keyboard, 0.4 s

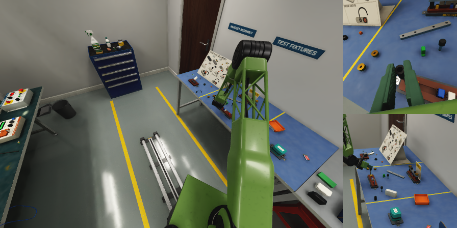R 502 802 874, 45 53 72, 85 0 -53, 15. Base. Camera 892, 0 76 65, 100 0 0

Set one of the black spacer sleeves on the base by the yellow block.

> f10 x15
